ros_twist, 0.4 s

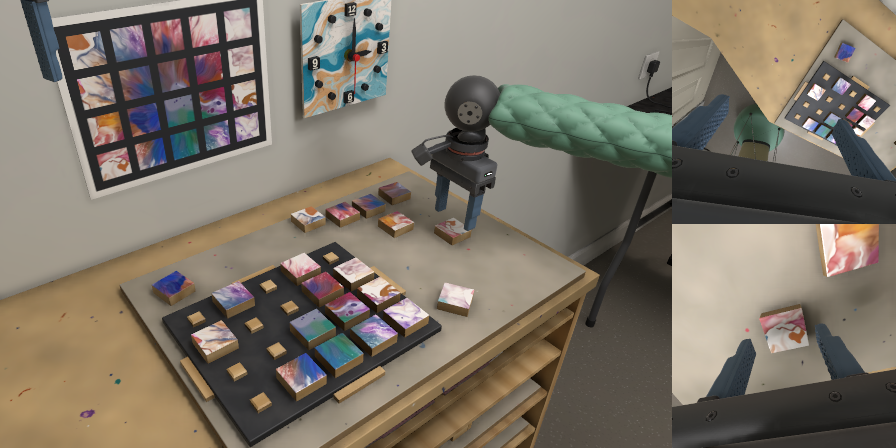R 643 -666 65, 0 1 -100, 93 -36 0, 64. L 872 -68 430, 0 0 -100, 0 -100 0, 110. Camera 334 146 611, 48 -68 -56, -81 -58 1

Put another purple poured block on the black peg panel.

right_twist: {linear: {x: 0.000, y: -0.002, z: -0.012}, angular: {x: -0.01, y: 0.00, z: 0.02}}
right_gripper: {position: 0.064}
left_twist: {linear: {x: 0.001, y: 0.001, z: -0.001}, angular: {x: 0.00, y: 0.00, z: 0.00}}
left_gripper: {position: 0.110}
